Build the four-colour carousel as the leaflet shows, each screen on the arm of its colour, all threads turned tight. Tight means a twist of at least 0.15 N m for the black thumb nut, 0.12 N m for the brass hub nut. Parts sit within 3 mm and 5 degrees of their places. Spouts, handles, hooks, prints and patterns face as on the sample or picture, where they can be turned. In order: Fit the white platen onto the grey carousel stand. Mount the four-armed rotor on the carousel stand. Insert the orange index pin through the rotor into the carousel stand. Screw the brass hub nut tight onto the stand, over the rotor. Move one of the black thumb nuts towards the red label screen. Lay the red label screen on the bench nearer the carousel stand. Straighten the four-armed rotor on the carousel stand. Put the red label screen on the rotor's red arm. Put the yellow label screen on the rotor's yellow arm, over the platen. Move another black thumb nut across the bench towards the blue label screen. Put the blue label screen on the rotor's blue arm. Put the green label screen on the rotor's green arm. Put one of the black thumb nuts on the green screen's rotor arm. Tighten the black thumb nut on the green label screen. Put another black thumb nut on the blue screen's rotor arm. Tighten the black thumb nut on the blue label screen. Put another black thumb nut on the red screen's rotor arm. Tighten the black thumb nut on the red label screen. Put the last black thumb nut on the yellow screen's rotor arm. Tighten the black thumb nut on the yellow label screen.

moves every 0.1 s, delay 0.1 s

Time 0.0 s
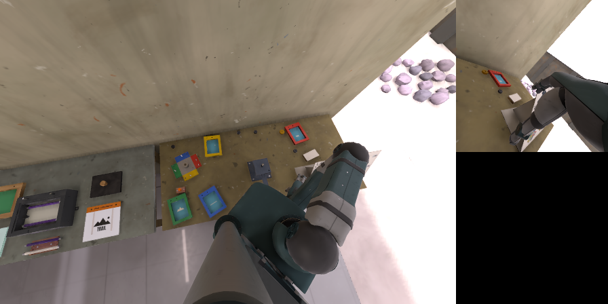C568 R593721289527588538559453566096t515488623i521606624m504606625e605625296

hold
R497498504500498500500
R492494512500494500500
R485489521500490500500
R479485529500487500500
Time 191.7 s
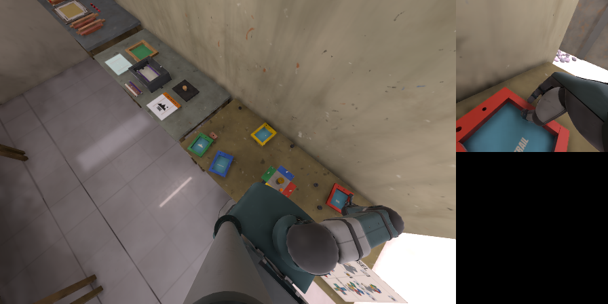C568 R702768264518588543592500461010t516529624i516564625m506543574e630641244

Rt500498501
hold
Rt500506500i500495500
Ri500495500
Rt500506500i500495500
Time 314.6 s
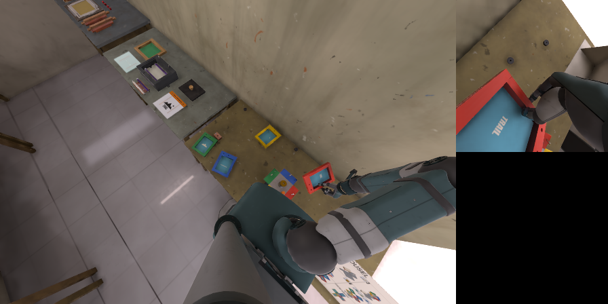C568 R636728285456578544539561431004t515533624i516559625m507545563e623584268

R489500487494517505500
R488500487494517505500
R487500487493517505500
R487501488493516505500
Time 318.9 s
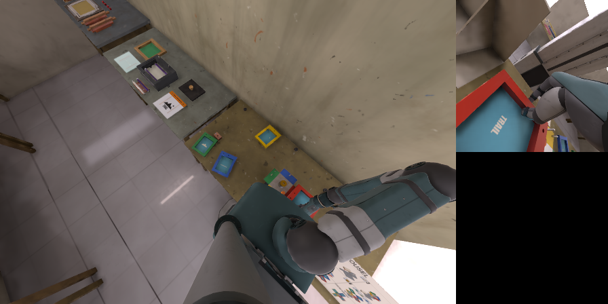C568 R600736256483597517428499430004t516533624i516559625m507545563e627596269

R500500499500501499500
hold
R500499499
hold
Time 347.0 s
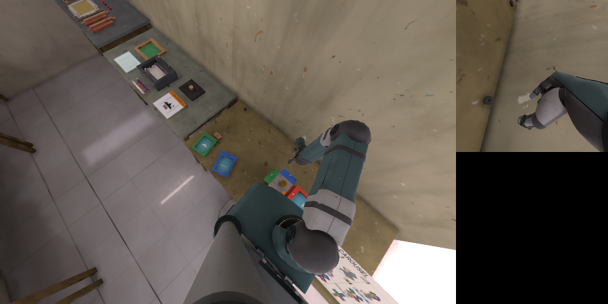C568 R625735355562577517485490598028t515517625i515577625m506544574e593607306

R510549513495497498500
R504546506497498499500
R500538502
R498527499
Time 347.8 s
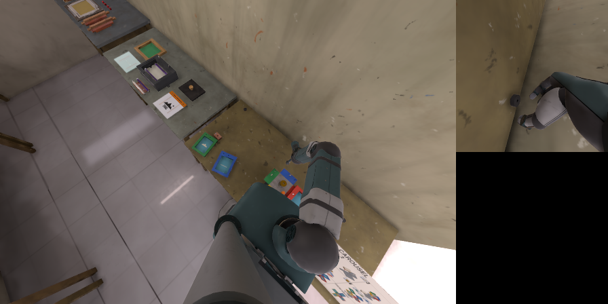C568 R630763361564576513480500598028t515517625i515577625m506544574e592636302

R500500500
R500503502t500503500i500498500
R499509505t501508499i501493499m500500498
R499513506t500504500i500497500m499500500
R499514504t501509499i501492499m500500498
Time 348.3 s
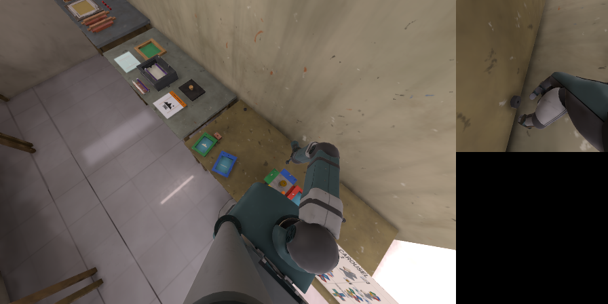C568 R630764362564576513480500598025t515519625i515574625m506544574e591639302

R499513501t499498500i499501500m500500501
R499512501t500497500
R500509501i499504501
Rt500498500
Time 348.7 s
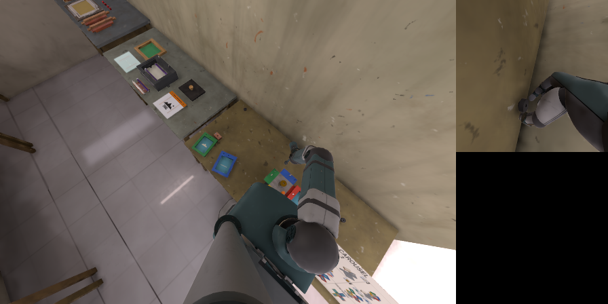C568 R630770363564576513479500598020t515522624i515571625m506544574e589646300

hold
R499500499t500505500i500495500
Ri500494500
Rt500505500i500494500
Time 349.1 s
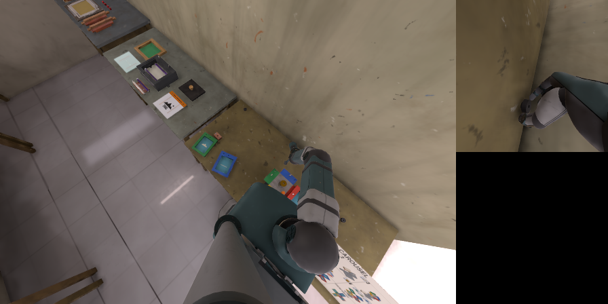C568 R630771363564576513479500598023t515521624i515573626m506544574e589647299

R500500500500500500500t500504500i500494500
Rt500504500i500494500
Ri501494500
Rt500503499i501495498
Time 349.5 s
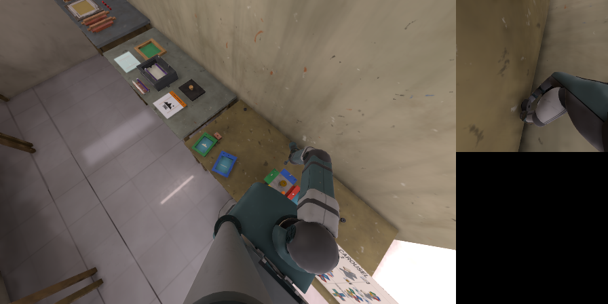C568 R630771363564576513479500598014t515526624i515567626m506544574e589647299

Rt500509498i501490497m500500498
R500500500t501515496i502485495m500500497
Rt501516496
Rt501516495i502485495m500500497
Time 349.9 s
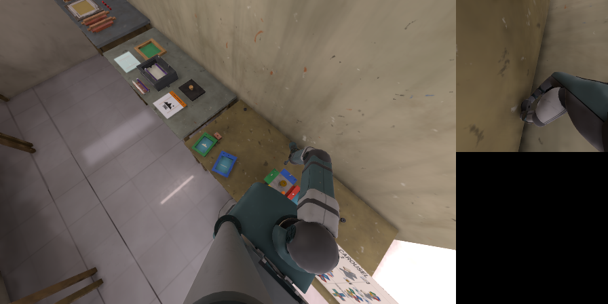C568 R630771363564576513479500598013t515526624i515564625m506544573e589647299

Rt501516496m500500497
Rm500500497
Rm500500497
hold
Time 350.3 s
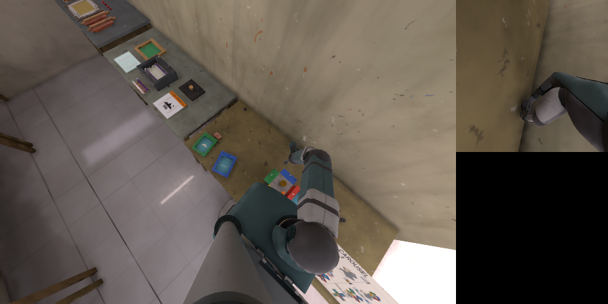C568 R630771363564576513479500598012t515527624i515564625m507544569e589647299

R499498500m500500497
R497490500500499500500
R493481501m500500497
R480477503500496500500
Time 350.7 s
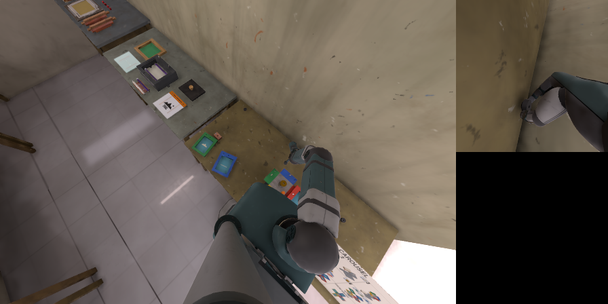C568 R629768363564576514479500598012t515527624i515564625m507544566e589645300

R465478505500493500500
R455484506500492500500m500501498
R450491506500491500500
R447499506500490500500
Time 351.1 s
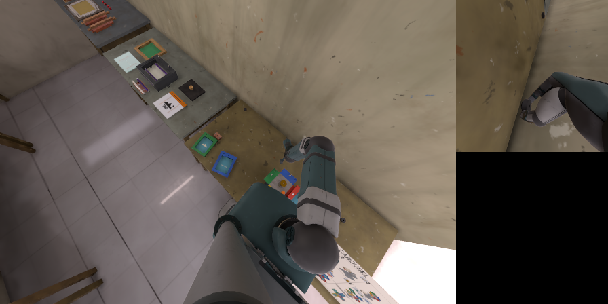C568 R613760366562576520469500595012t515527624i515564625m507545563e585633307

R448505506500490500500
R454511506500491500500
R462515505500492500500
R473516504500495500500
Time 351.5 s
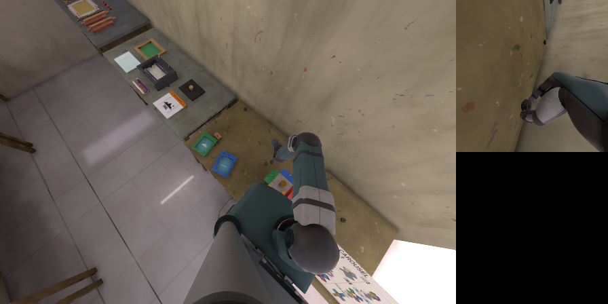C568 R593763368559576529456500590012t515527624i515564625m507545562e574633311

R484516502500497500500
R492515501
R497512500
R499507500
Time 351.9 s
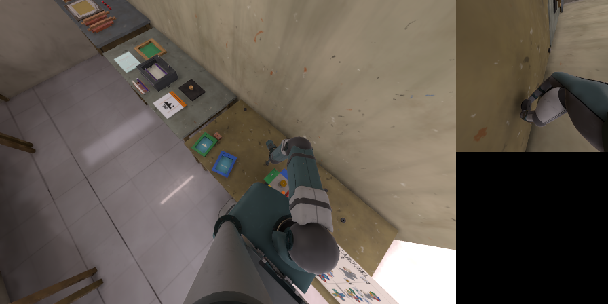C568 R587770369558576531452500588012t515527624i515564625m507545562e569641309

hold
R499501500500500500500
hold
Rt501512497i502488497
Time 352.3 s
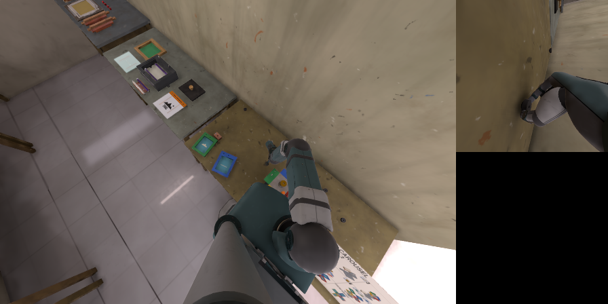C568 R587771369557576531452500588012t515527624i515564625m507545562e569643309

Rt500504499i500496499
Rt500499500i500501500
Rt500497500i500503500
Rt500495500i500504500
Rt500492500i500509500m500499505
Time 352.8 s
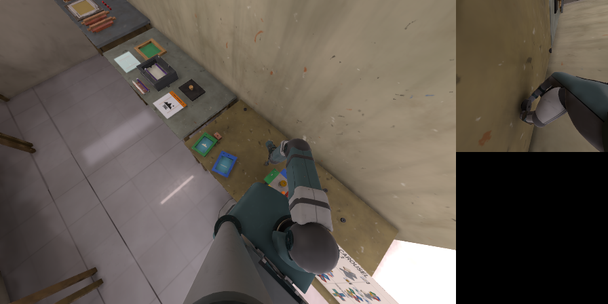C568 R587771369557576531452500588016t515525624i515567626m507545562e569643309

Rt500494500i500507500m500498507
Rt500497500m500498508
Rm500500506
Rm500501505
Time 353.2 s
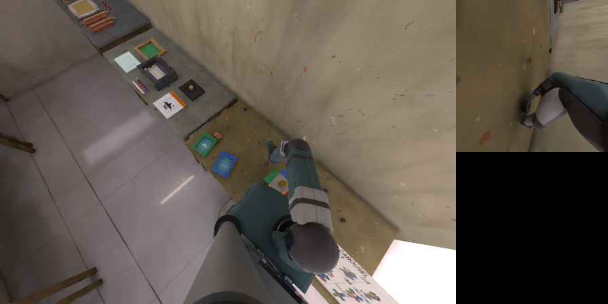C568 R587771369557576531452500588025t515519624i515574626m507543570e569643309

hold
hold
R498489499501501501500
R495479498501502503500t500497500i500503500
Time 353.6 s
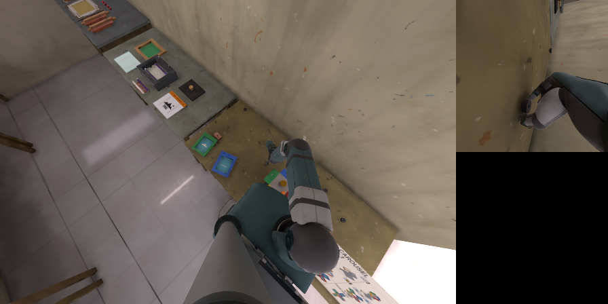C568 R587771369557576531452500588025t515519624i515575626m507544574e569643309

R486478497502504508500
R477483495503506513500
R472486494503507516500
R470488493503508517500
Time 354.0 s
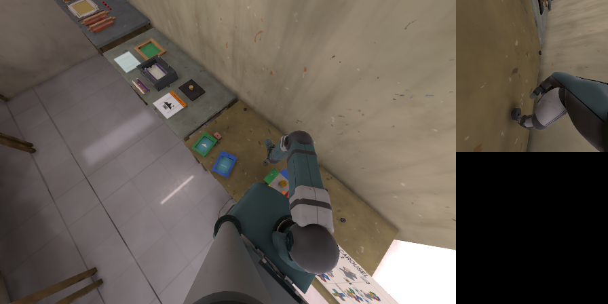C568 R579762367548582530459490591029t515517624i515577626m507544574e567633312

R469489492503508517500
R469489492503508517500
R469489492503508518500
R469489493503508518500
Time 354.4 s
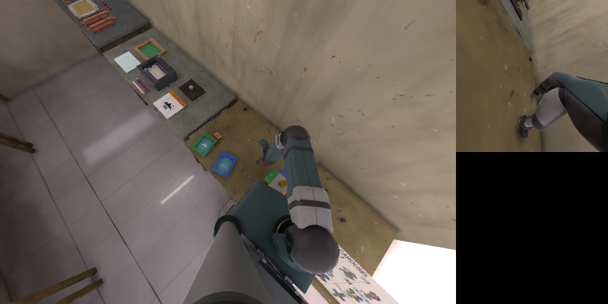C568 R565758364529591530475477594030t515516624i515577626m507544574e561627315

R469490493502507518500
R469490493501507517500
R469490492501507518500
R469490492501507518500
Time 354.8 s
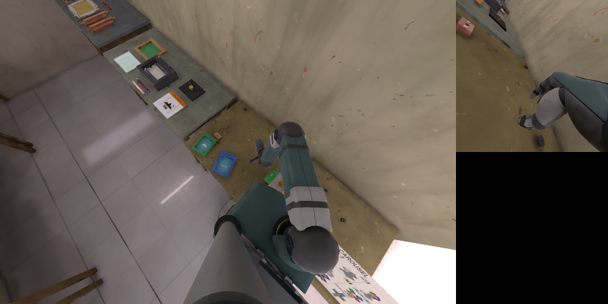C568 R551753361508595530492471595030t515516624i515577626m507544574e554623316

R469490493501507518500
R468490492500506518500
R468490492500506518500
R469490493499506518500
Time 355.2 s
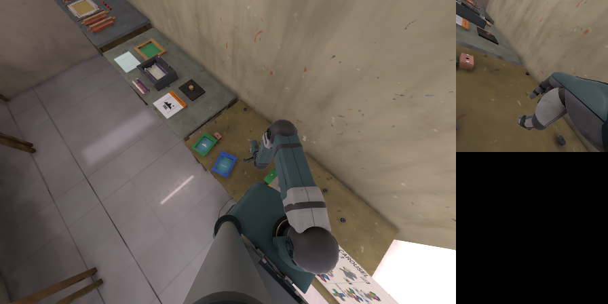C568 R537749357485594531510470595030t515516624i515577626m507544574e547620316

R469491492499506519500
R468491492498506519500
R468491492498506519500
R468490493498505518500
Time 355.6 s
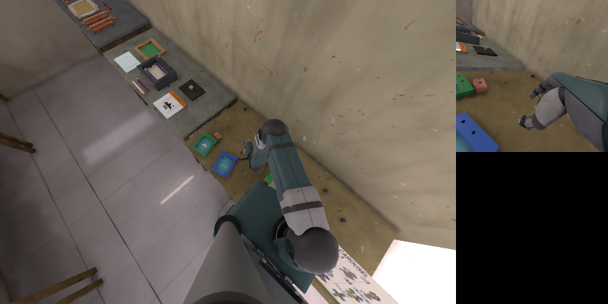C568 R523745354463587531526478594030t515516624i515577626m507544574e539618315

R468491492497505518500
R468491492496505518500
R471492493496505517500
R475493494497504514500
